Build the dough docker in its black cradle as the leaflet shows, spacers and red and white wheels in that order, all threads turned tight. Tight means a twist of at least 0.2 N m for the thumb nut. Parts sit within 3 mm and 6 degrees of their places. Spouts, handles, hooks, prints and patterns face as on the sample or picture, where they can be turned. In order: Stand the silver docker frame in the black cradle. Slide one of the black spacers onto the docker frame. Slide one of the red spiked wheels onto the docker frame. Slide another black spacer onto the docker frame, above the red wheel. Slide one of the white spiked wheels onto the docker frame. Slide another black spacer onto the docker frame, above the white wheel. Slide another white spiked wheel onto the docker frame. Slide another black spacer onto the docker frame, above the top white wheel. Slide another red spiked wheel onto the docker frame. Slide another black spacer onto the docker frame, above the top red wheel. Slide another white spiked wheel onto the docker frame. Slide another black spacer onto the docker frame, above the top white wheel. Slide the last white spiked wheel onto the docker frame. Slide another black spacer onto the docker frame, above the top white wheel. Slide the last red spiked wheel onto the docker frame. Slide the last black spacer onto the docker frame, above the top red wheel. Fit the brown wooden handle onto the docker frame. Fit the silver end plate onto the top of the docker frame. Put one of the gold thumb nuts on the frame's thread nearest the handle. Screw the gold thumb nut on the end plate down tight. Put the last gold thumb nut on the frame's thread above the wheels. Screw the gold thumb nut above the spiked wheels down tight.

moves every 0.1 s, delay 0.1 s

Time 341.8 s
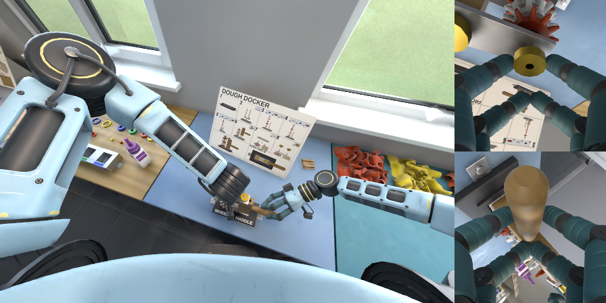C556 R537653290421557477475436427020t518480631i519517631m481506630r481495631e621574258 L499632304499593536400500497026t519520630i519478631m481492627r481508627e442537307

L494500497500445500500t500506500i500494500m500487502r500513502
L494500496500433500500t500503500i500496500m500486503r500513503
L494499494500430500500i500499500m500488503r500511503
L494497493500429499500r500507502
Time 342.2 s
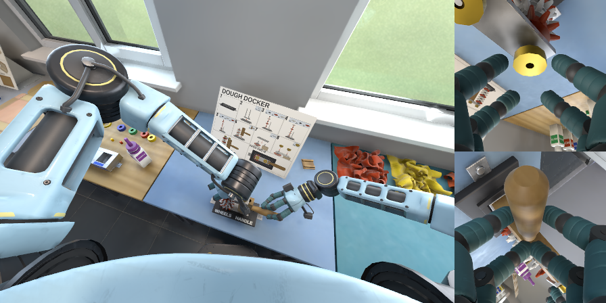C556 R537653290421557477475436427020t518480631i519517631m481506630r481495631e620574258 L497632302475593526427500432036t519526631i519473631m481479630r481521630e447543307

L495496492500429499500m500496501
L496495492500429500500e498511501
L498496492500430500500r500502500e494509501
L500497492500430500500m500499500e488509501
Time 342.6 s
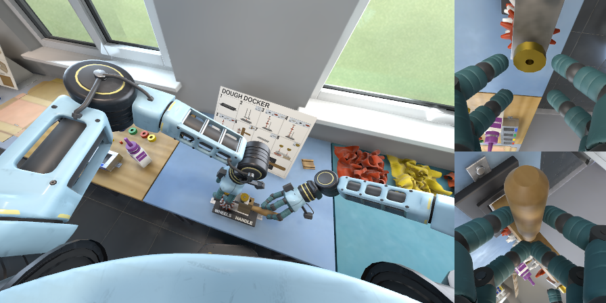C556 R537653289421557477475436427020t518480631i519517631m481506630r481495631e621574257 L496630299464593498504500400036t519526631i519474631m481475631r481525631e446547308

L501498492500430500500e481511502
Re498497503 L502499493500430500500e476510501
L504500494500430500500
L505501495500429500500
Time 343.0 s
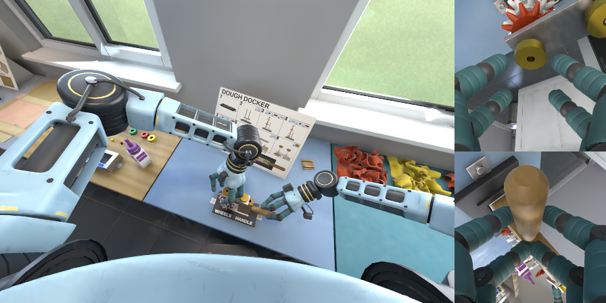C556 R537654289421557477475436427020t518480631i519517631m481506630r481495631e620574258 L497631296478593472578500438036t519526631i519474631m481475631r481526631e438551308

L506500497500429500500
L506499498500429500500
R499499499 L506499499500430500500e464496492
L506499501500430500500e467490492
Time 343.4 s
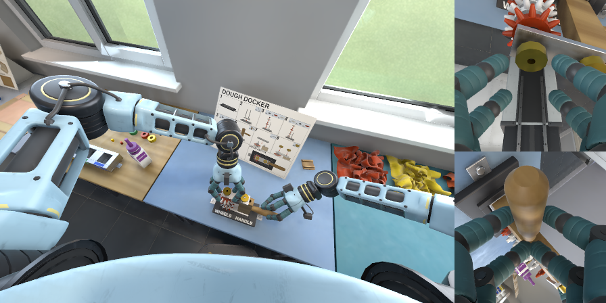C556 R537654289421557477475436427020t518480631i519517631m481506630r481495631e620574258 L500631296506594465598500519036t519526631i519474631m481475631r481526631e426552306

L505500502500429499500
L505499503500429499500
L503499504500429499500
L502499505499430499500
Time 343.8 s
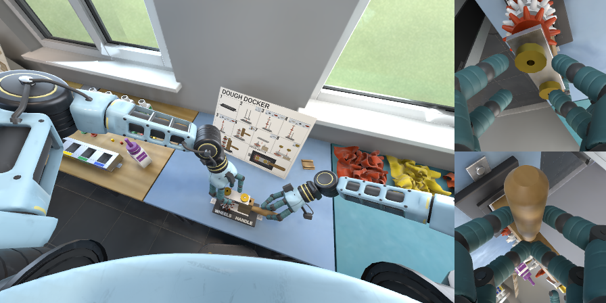C556 R537654289421557477475436427020t518480631i519516631m481506630r481495631e620574258 L503631298530594483550499587036t519526631i519474631m481475631r481526631e417547303

L501501505499429499500
L500502505499433499500e501504500
L500501504500452499500e503505502
Re500503499 L500500502
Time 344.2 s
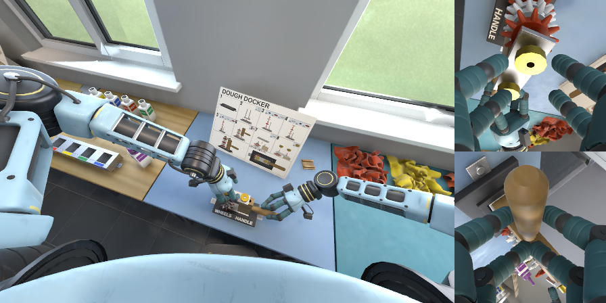C556 R537653289421557477475436427020t518480631i519516631m481506630r481495631e621574258 L503631300534594509475500597036t519526631i519474631m481475631r481526631e416546303

hold
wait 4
R500500499
hold
hold
